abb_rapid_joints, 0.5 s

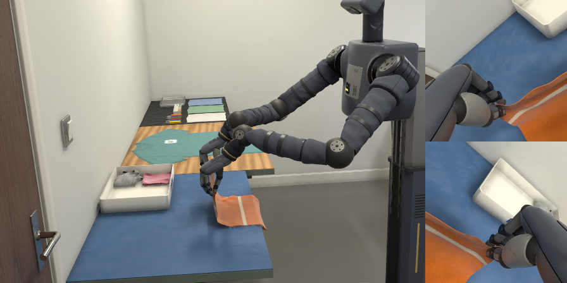R joints 48 22 -58 83 17 -74 58, 646 -111 123, 5 -1 -100, 99 -13 5, 0, tips 15 39 125, 22 50 126, 4 49 126, -12 47 122, -28 49 109. L joints 47 21 -48 77 25 -65 34, 674 123 132, 5 -1 -100, -99 12 -5, 0, tips 15 -40 125, 21 -52 126, 3 -49 126, -13 -47 121, -28 -49 110. Torso joints 791. Base. Camera 888 1752 748, -13 -96 -26, -99 15 -6
T_ROB_R: MoveAbsJ [48.4,21.6,-58.1,83.0,16.7,-73.8,58.5], vmax, fine, tool0;
T_ROB_R: g_MoveTo 0.0;
T_ROB_R: Set_thumb [14.6,39.4,125.3];
T_ROB_R: Set_index [22.1,50.2,125.6];
T_ROB_R: Set_middle [4.1,48.5,126.4];
T_ROB_R: Set_ring [-12.0,46.8,121.7];
T_ROB_R: Set_little [-27.8,49.1,109.2];
T_ROB_L: MoveAbsJ [47.0,20.9,-48.3,77.3,24.8,-64.7,33.6], vmax, fine, tool0;
T_ROB_L: g_MoveTo 0.0;
T_ROB_L: Set_thumb [14.8,-39.8,125.1];
T_ROB_L: Set_index [21.0,-52.3,126.1];
T_ROB_L: Set_middle [2.8,-48.6,126.0];
T_ROB_L: Set_ring [-12.6,-47.1,121.3];
T_ROB_L: Set_little [-27.8,-48.9,109.6];
Set_torso [790.7];
Set_base [0.0,0.0,0.0];

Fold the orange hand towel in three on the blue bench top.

T_ROB_R: MoveAbsJ [41.6,26.1,-61.8,97.7,3.9,-76.8,68.1], vmax, fine, tool0;
T_ROB_R: Set_thumb [16.7,56.9,119.4];
T_ROB_R: Set_index [20.3,40.3,121.9];
T_ROB_R: Set_middle [4.6,42.7,123.5];
T_ROB_R: Set_little [-27.8,49.5,109.1];
T_ROB_L: MoveAbsJ [36.5,27.9,-47.6,95.0,14.1,-63.0,42.3], vmax, fine, tool0;
T_ROB_L: g_MoveTo 0.5;
T_ROB_L: Set_thumb [17.0,-57.3,118.7];
T_ROB_L: Set_index [20.2,-42.6,122.9];
T_ROB_L: Set_middle [4.1,-42.7,122.7];
T_ROB_L: Set_ring [-12.6,-47.7,121.3];
T_ROB_L: Set_little [-27.7,-49.3,109.6];
Set_base [-0.2,0.0,0.0];
